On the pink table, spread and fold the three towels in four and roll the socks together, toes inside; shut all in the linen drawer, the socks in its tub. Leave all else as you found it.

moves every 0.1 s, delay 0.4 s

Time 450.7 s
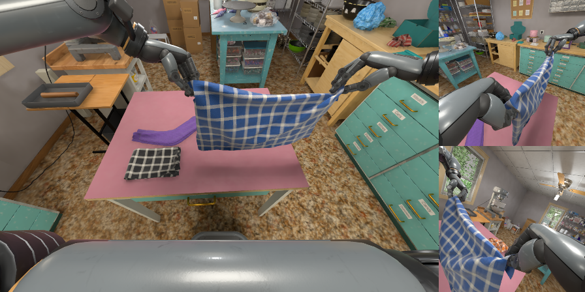C555 R578554339457588521457460581000t514542623i524551625m506555626r487547621e622571237 L479553336538584461439491422000t516455620i524443624m506444623r487447621e382517273 E500554

R503505473496499498500 L503505474495506498500e497498492
R503508473 L503507473496505499500
R503510474498499499500 L502509474497503499500
R502514476 L501514476
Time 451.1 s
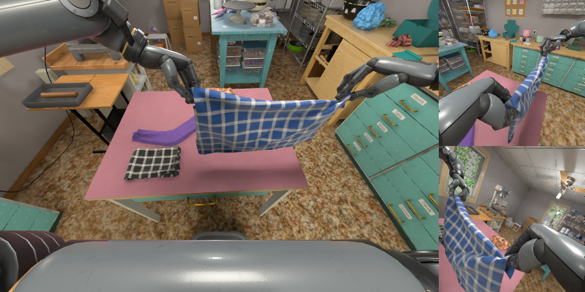C555 R579555330459590517455464581000t514542623i524551625m506555626r487547621e620573232 L480554328537580452433488427000t516455620i524443624m506444623r487447621e381517271 E500554

R501519480 L501519479
R500523485 L501523484
R500525491 L500525491
R500526501 L500525501500500501500
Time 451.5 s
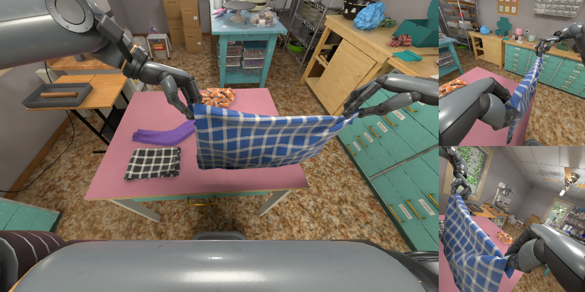C554 R580560319460591515453466582000t514542623i524551625m506555626r487547621e616580224 L481559316536577447429485431000t516455620i524443624m506444623r487447621e378517266 E500554

R499525511500500500500e496503494 L499525510500499502500
R499524517501501499500e499501498 L499524517500498503500
R499522519502501499500e500502502 L499523519501498504500
R500521519502501500500 L499521519501497504500
